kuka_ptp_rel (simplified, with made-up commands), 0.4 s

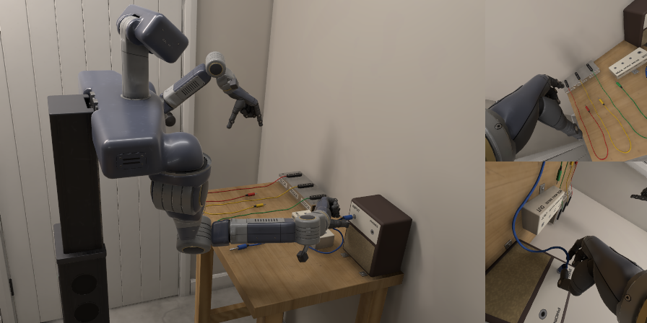R joints -56 39 78 86 37 -62 -161, 638 -50 142, 97 0 -23, -1 100 -1, 10, tips 17 29 107, 18 65 108, 6 43 74, -10 41 66, -21 40 59. L joints 70 77 -50 105 69 -98 21, 467 351 313, 0 0 -100, -100 0 0, 72, tips 15 12 123, 16 -105 124, 6 -44 75, -10 -40 66, -21 -39 60. Torso joints 639. Base. Camera -156 -1070 867, 37 84 -41, 93 -37 7

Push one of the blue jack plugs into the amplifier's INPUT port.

R: PTP_REL {A1 -0.81, A2 -3.22, A3 -0.72, A4 -0.99, A5 7.32, A6 3.58, A7 -4.74}
R: GRIP(10.9)
L: PTP_REL {A1 0.06, A2 -0.09, A3 -0.04, A4 0.00, A5 -0.04, A6 0.05, A7 -0.07}
L: GRIP(72.0)
